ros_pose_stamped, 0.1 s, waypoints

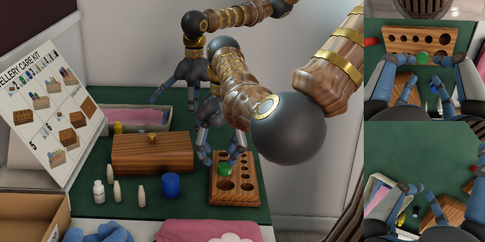R 516 -277 100, 0 0 -100, 15 99 0, 10, tips 0 -15 179, 146 0 157, 0 15 179, -146 0 157. L 441 17 97, 0 -1 -100, -71 71 0, 66, tips 0 42 178, 43 0 179, 0 -43 179, -43 0 179. Base. Camera 491 952 652, 5 -90 -44, -100 -5 -1
right_pose: {position: {x: 0.5159, y: -0.2771, z: 0.0998}, orientation: {x: -0.077, y: -0.997, z: 0.001, w: 0.000}}
right_gripper: {position: 0.0097}
right_thumb: {thumb_x: 0.0000, thumb_y: -0.0146, thumb_z: 0.1787}
right_index: {index_x: 0.1456, index_y: 0.0000, index_z: 0.1572}
right_middle: {middle_x: 0.0001, middle_y: 0.0147, middle_z: 0.1789}
right_ring: {ring_x: -0.1458, ring_y: -0.0003, ring_z: 0.1571}
left_pose: {position: {x: 0.4405, y: 0.0175, z: 0.0966}, orientation: {x: 0.384, y: -0.923, z: 0.003, w: 0.001}}
left_gripper: {position: 0.0655}
left_thumb: {thumb_x: 0.0000, thumb_y: 0.0423, thumb_z: 0.1784}
left_index: {index_x: 0.0428, index_y: 0.0000, index_z: 0.1789}
left_middle: {middle_x: -0.0002, middle_y: -0.0429, middle_z: 0.1788}
left_ring: {ring_x: -0.0429, ring_y: 0.0001, ring_z: 0.1785}
base: {forward: 0.0000, left: 0.0000, turn_left: 0.000}

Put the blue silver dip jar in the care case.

right_pose: {position: {x: 0.5156, y: -0.2766, z: 0.0998}, orientation: {x: -0.071, y: -0.997, z: 0.000, w: -0.005}}
right_thumb: {thumb_x: 0.0000, thumb_y: -0.0154, thumb_z: 0.1795}
right_index: {index_x: 0.1456, index_y: 0.0000, index_z: 0.1571}
right_middle: {middle_x: 0.0001, middle_y: 0.0150, middle_z: 0.1788}
right_ring: {ring_x: -0.1459, ring_y: -0.0003, ring_z: 0.1570}
left_pose: {position: {x: 0.4705, y: 0.0251, z: 0.1029}, orientation: {x: 0.384, y: -0.923, z: 0.003, w: 0.001}}
left_gripper: {position: 0.0657}
left_thumb: {thumb_x: 0.0000, thumb_y: 0.0424, thumb_z: 0.1784}
left_index: {index_x: 0.0417, index_y: 0.0000, index_z: 0.1789}
left_middle: {middle_x: -0.0002, middle_y: -0.0416, middle_z: 0.1788}
base: {forward: -0.0002, left: 0.0000, turn_left: 0.000}
